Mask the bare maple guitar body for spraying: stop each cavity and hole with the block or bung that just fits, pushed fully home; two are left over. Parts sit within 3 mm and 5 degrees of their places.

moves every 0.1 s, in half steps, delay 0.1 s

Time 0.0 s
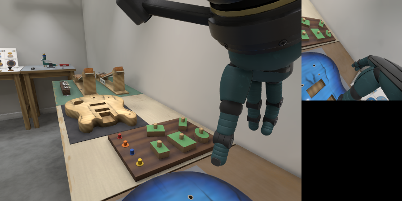C519 R526526290500600500576500565081t513490603i518589604m503590605e432490258

hold
B501502499
B503509498
R501500502 B506518495
B510528493
B513536491
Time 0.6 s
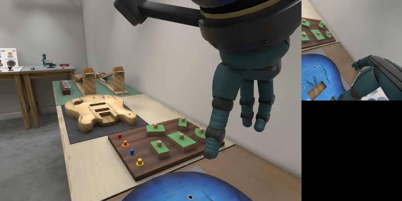C519 R524526295500600500576500564081t513490603i518589604m503590605e429490265

B515543489
B517550487
B519555485
B521560484
B523563483
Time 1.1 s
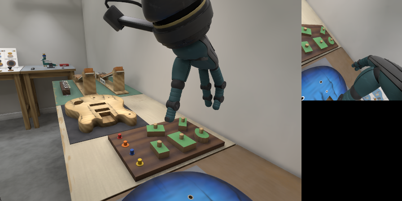C519 R516526317500600500580500561081t513490603i518589604m503590605e420490291

B524565483
B523565483
B523564483
B522562483
B521559484
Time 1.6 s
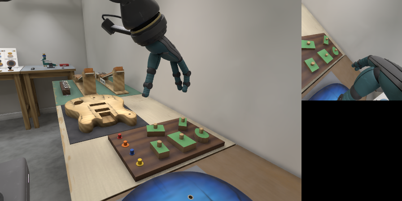C519 R508526345500600500583500555081t513490603i518589604m503590605e410490325

B519554486
B517548487
B514542489
B512534491
B509525493
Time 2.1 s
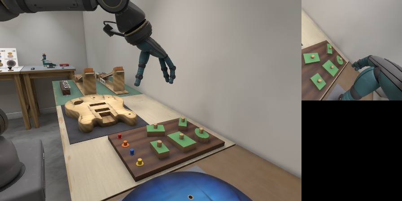C519 R502526365500600500586500551081t513490603i518589604m503590605e404490349

B506517495
hold
hold
hold
hold
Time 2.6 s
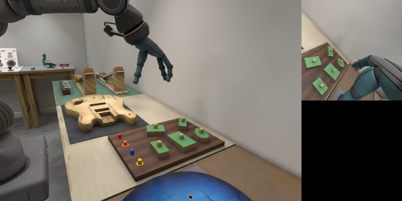C519 R502526368500600500586500551081t513490603i518589604m503590605e404490353

hold
R502498499
R502488499e500488500
R502470499e500470500
R500452500e500454500
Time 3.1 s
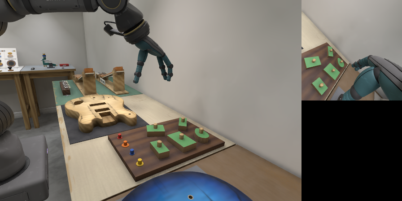C519 R502525368500600500586500551081t513490603i518589604m503590605e404489353

R500438500e500448500
R500438500e502448499
R502440499e502448499
R502446499e500448500
R502450499e500448500
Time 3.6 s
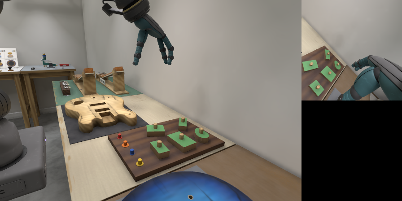C519 R502511368500600500586500551081t513490603i518589604m503590605e404477353

R502450499e500448500
R503454501e498448501
R501464502e498450501
hold
hold
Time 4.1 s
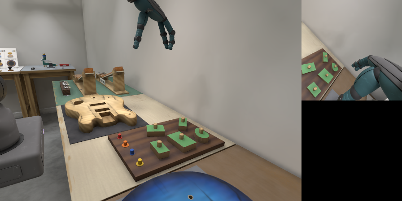C519 R502502368500600500586500551081t513490603i518589604m503590605e403466353

hold
hold
hold
hold
Ri501500500m501500500
R502500499i502500500
Rm502500500
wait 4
R513516509500504500500t500503501i500494501m500496500
R525538520500510500500t500509501i500488501m500491500
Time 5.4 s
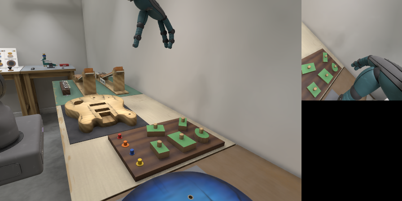C519 R502502368500600500586500550081t513490603i520589604m506589605e404466353

R539568538500520500500t500511501i500486501m500488500
R548590552500528500500t500512500i500489500m500488500
R548604560500536500500t500511500i500489500m500488500
R544612566500540500500t500511500i500490500m500488500
R532616570500544500500t500506500i500496500m500495500
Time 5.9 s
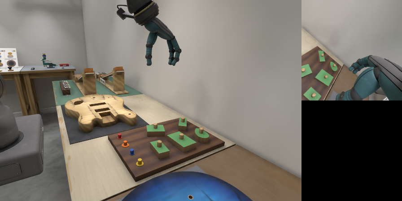C519 R510519377499600500594501534053t513506605i520569606m505572605e410468358

R522618573499546498500t500504500i500497500m500495500
R510616574499546498500t500504500m500497500
R498616574499546498500t500499500i500499500m500499500
R485616574499546498500t501513499i500493499m500494499
R477616574501544497500t500502500i500499500m500499500
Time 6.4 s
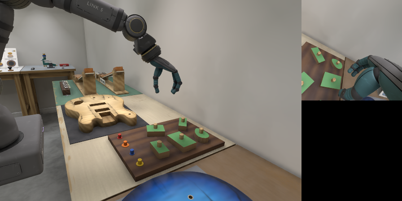C519 R513544393499600499600501501042t513512605i520565606m505566605e417473371

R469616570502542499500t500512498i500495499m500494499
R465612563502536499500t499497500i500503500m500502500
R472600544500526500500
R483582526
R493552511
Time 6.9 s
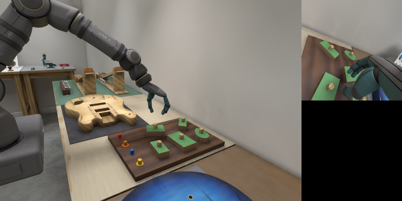C519 R507568406499600500597500475036t512516604i520564605m505564605e418482388

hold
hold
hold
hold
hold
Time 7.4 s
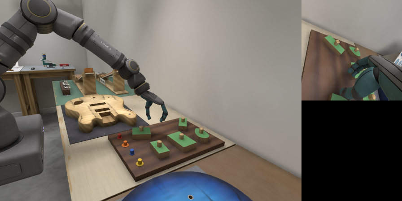C519 R507573407500600500597500474038t512515604i520564605m505565605e418484389

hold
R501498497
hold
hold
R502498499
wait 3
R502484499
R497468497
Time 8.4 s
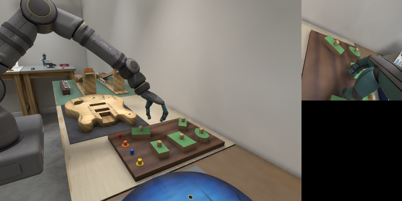C519 R507572407500600500597500474038t512515604i520564605m505565605e418483389

R477458488
R453464477500502500500
R436486468
R431512465
R448534474
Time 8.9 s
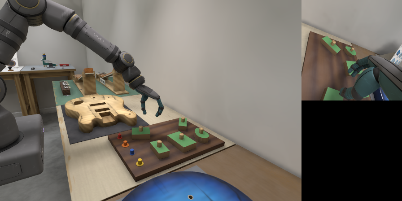C519 R501566404500600500597500474038t512515604i520564605m505565605e412478385

R472540485
R492532494
hold
hold
hold
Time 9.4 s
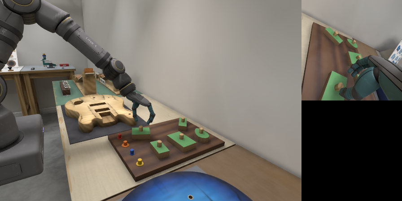C519 R494573401500600500596500474038t512515604i520564605m505565605e409477387

hold
R496510499t501506500i500495500m500495500
R491522499t501512500i500489500m500489500
R491532499t500512500i500488500m500489500
R494536500m500491500
R497532499t500503499i500498499m500499499
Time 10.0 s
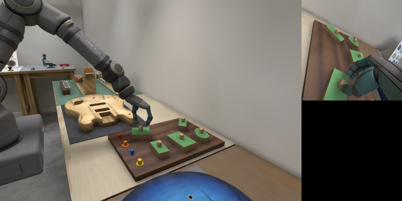C519 R493576400500600500596500473017t513525605i520554605m505555605e409479389

R500526500t500501500i500498500m500499500
Ri500499500
Rt501504499i500497500m500497500
R499502498t501509498i499496499m500495499
Rt501505498i500498499m500497499
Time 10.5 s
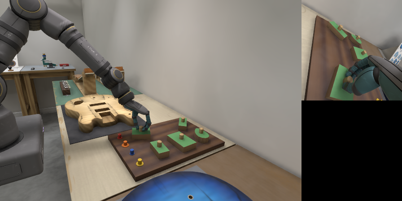C519 R492581401500600500596500473012t513528604i520551605m505552605e410481392

Rt500505498i500497499
hold
R502500499t500506498m500497499
Ri499497499
R502488499
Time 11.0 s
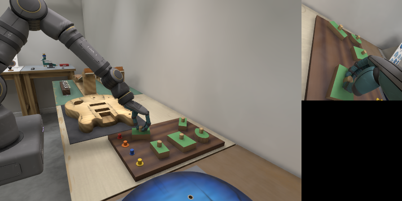C519 R492581401500600500596500473010t513528604i520551605m506551605e410481392

R502468499
R499442511500494500500t501507498
R497422530500482500500
R491422553501464502500
R488436569501444504500t501508498i499496499m499496498
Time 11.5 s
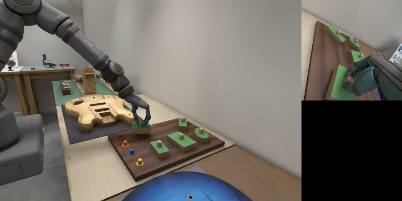C519 R492571404500600500598500479010t513529604i520551605m506551605e407475384

R481456575502432506500
R477472574502424508500
R472482572502422508500t501508498i500495499
R470488566502422506500
R465492561502422506500
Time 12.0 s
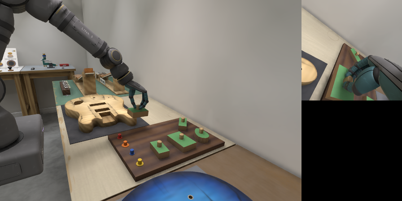C519 R487563419495600499595505530010t513529604i520551605m505551604e411471373

R458496555502422506500
R453496550502422506500t501509497i499495498m500495498
R447496546500422506500
R443498539500422506500
R437500534498422507500
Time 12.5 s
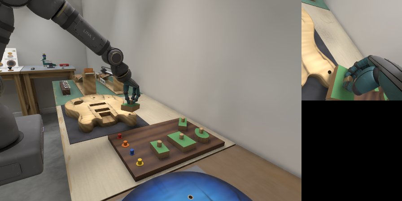C519 R477563430493600495563508577009t513529604i520550605m505551604e418472365

R431500528498422507500
R425500521496422508500
R419500515495422506500
R411500509495422504500
R417508503497432503500
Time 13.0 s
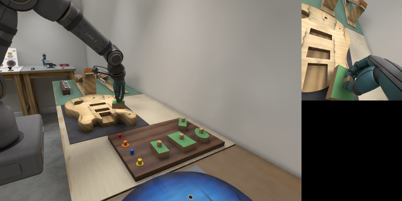C519 R461563435495599488511513599009t513529604i520550605m505551604e423474361

R435520499499452503500
R460524498499474503500
hold
hold
hold
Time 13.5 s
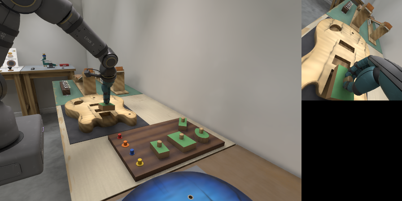C519 R451566435497599485483514598009t513529604i520550605m505551604e424475361

hold
R501510497503504501500
R501520496503508501500
R501526496503508501500
R501526497
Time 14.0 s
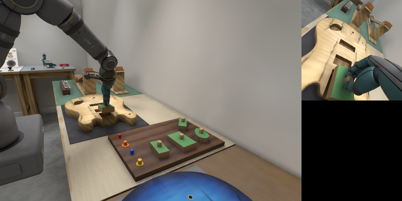C519 R450569435496599486486513598009t513529604i520550605m505551604e425475361

R502520499t500509498i498494498m500496499
R502516499
R504510501
R505506503502500499500
R503504501505498494500
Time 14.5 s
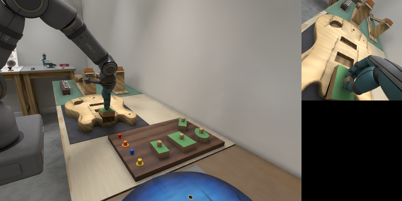C519 R451572435496599486487513598009t512529604i520550605m505551605e427476361

R497504499507498489500
R493506498509500487500
R491508499509500489500
R495510497513500496500
R499514496516500503500
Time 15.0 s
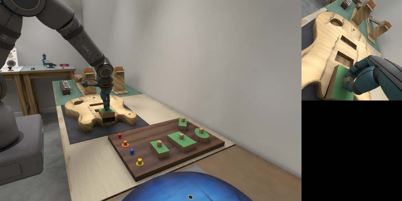C519 R450574435503600493487508599009t512529604i519550605m505551605e427476359

R503516495517500507500
R503520495513500509500
R501520497510500505500
R501520497
R500514500
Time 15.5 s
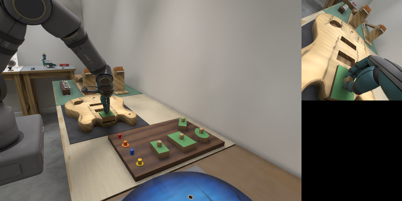C519 R450578435499600502487498599009t512529605i519550605m505551605e434481353

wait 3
Rt501505498i500497499m500498499
R502500499t500501500i500500501m500500501
R502498499t500499500i500501500m500501500
R501492497t500499500i500502500m500502500
R501474497t500498500i500502500m500502500
R505452496500502500500t500497500i500503500m500503500
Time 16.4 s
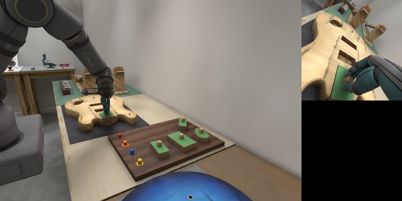C519 R450579435499600502487498599013t512527605i520551605m505552605e434481353

R531436480500516500500t500491500i500508500m500508500
R559434461498532501500t501488500i500512500m500511500
R586448440498552501500t501491500
R599466427498566501500
R601484421500576500500
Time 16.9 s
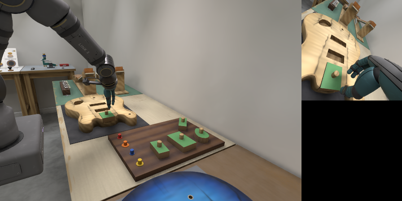C519 R460566428499600502508499600036t513515605i520564605m505563605e423474349

R599494419499580498500
R592500419497582499500
R586500421497582499500
R581500423498582501500
R578500421498582501500
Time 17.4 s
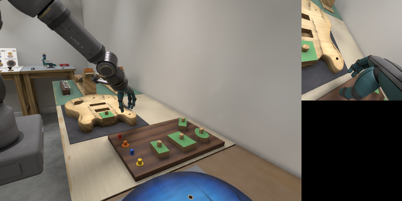C519 R480565411500600501562499578038t513515605i520565605m505564605e416470352

R577500418497580499500
R578498413497582499500
R578498407497582499500
R580500400497582499500
R579506392497578499500
